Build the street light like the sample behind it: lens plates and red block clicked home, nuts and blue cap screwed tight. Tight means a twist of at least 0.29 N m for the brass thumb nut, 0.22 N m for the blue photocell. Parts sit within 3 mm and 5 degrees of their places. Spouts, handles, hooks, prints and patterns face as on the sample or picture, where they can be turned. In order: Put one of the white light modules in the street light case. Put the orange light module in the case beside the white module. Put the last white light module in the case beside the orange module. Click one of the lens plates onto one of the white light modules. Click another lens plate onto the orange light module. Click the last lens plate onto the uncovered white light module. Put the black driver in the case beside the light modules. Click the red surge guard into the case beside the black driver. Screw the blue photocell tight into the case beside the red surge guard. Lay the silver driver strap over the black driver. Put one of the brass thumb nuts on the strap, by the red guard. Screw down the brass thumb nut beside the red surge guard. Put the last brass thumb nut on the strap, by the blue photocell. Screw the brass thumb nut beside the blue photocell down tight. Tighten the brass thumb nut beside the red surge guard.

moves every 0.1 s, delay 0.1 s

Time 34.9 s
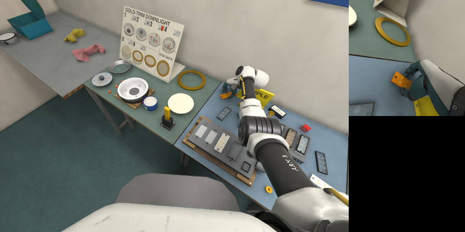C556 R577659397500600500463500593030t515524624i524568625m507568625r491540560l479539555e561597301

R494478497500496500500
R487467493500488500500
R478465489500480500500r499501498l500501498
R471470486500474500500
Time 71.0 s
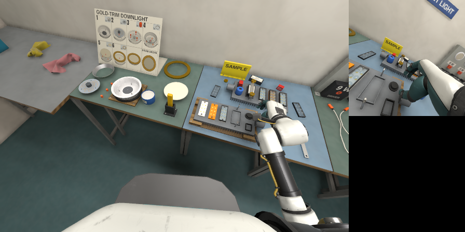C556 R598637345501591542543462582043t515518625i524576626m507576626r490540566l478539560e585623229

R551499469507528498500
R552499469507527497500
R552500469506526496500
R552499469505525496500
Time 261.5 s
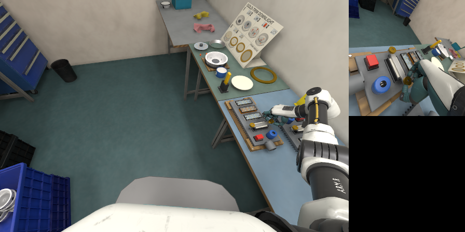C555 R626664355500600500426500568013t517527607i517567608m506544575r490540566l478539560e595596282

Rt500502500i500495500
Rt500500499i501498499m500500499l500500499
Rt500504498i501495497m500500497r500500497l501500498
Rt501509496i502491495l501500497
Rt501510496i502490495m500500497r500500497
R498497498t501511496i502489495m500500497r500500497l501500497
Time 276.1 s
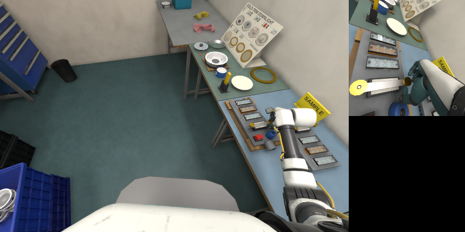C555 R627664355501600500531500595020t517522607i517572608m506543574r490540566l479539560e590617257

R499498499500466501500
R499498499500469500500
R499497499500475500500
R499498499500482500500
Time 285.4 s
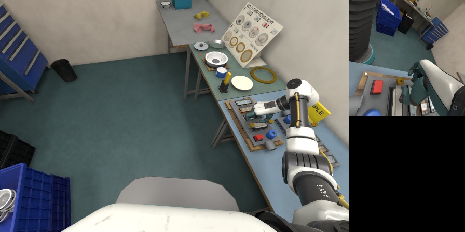C555 R599656350500600500401500517020t517522606i517572608m506544574r490540566l479539559e589606279

R497505498500496499500
R498502498
hold
R499498499500500500500
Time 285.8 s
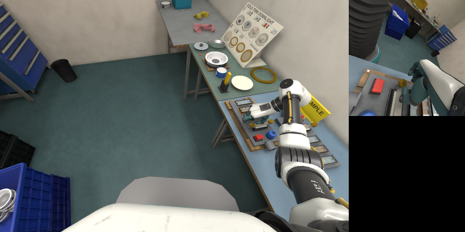C555 R598659350500600500400500506020t517522606i517572608m506544574r490540566l479539559e586606282

hold
R499498499
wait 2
R501503497
R503508496500499500500
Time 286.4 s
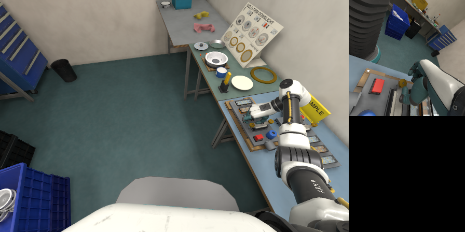C555 R598659350500600500400500506020t517522606i517572608m506544574r490540566l479539559e586606282

R503510496
R501507498501499500500
R499504499
R499501499
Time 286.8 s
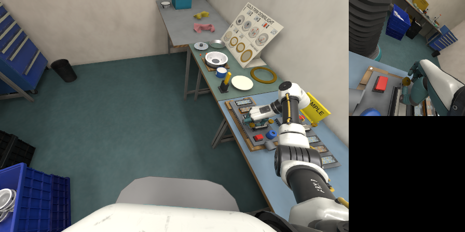C555 R599663349500600500400500505020t517522606i517572608m506544574r490540566l479539559e585605283

hold
hold
hold
Rt501505500i501495500
R499498498499499500500
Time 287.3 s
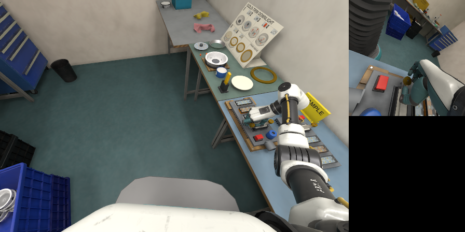C555 R599664349500600500400500505020t517522606i517572608m506544574r490540566l479539559e585605283

Ri501495500
Rt500502500i500495500
Ri500495500
Rt500502500i500495500
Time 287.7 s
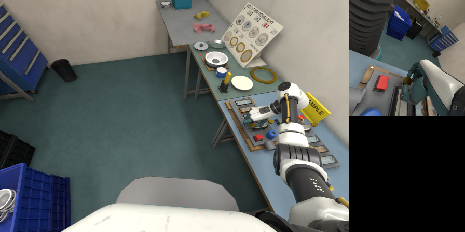C555 R599664349500600499400500504012t517527607i517565608m506544574r490540566l479539559e585605284

Rt500503500i500501500
Rt500501499i500498499
Rt500505498i501494497m500500498r500501498l500500498
R498498499t501509496i502489495m500500497r500500497
Rt501510496i502488494m500500497l501500497
Rt501511496i502488495m500500497r500500497
Rm500500497r500500497l501501497
Rm500500497r500500497
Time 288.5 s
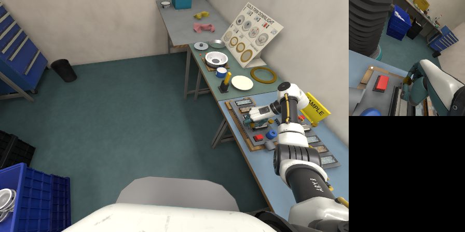C555 R599664349500600499400500504008t517529606i518562607m506544571r490540563l479539557e585605284

Rt501511495m500500497r500500497l500500498
R499498499500502499500m500500497r500500497l500500498
R499498499500506499500
R499498498501510500500m500500497r500501498l500501498
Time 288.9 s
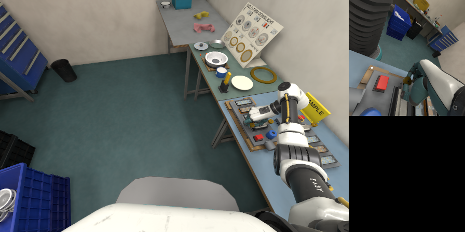C555 R599664349500600499400500505008t517530606i518562608m507544567r490540560l479540554e585605283

R499498498501513500500
R499498499500515500500
R498498499500516500500m500501498r500501499l500501499
R498498499500517500500
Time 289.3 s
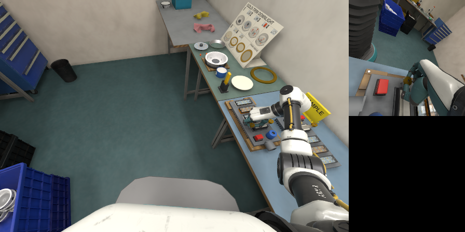C555 R599664349500600500402500520008t516530606i518563608m507544564r490541558l479541552e587608277

R498498499501517500500
R498498499500515500500t503511495r499501499
R498498499500511500500
R498498500500507500500
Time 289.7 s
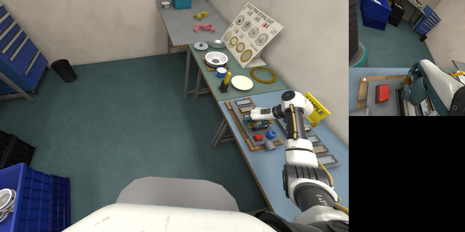C555 R599664349500600500409500541009t516530607i518563608m507545563r490542557l478542551e590611270

R498498500501506500500
R498498499501506500500
R498498499500506500500
R499498499500508500500
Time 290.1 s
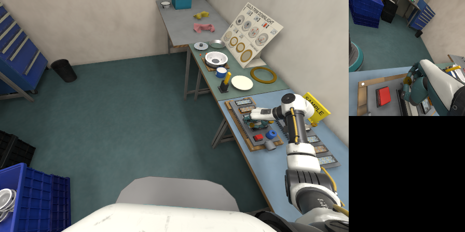C555 R599664349500600500414500550009t516530607i518563608m507545563r490542556l478542551e591612266

R499498500500513499500
R498498499500515499500
R498498499500512500500
R498498499500508500500
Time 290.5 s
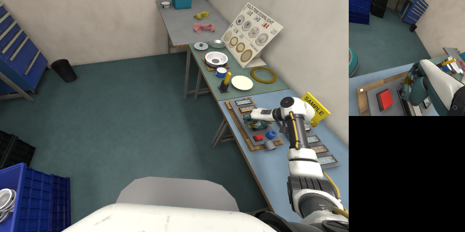C555 R599664349500600500421500562009t516530607i518562608m507545563r490542556l478542551e591614262

R498498500500507500500
R498498500500506499500
R498498500501506500500t504511494r500501499
R498498499501506500500
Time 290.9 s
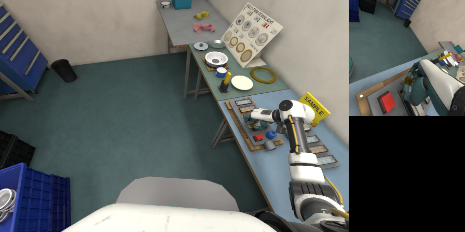C555 R599664349500600500429500570009t516530607i518562608m507545563r490542556l478542551e592615259

R498498500500507500500
R498498500500507499500
R498498500500507499500
R498498499500506500500
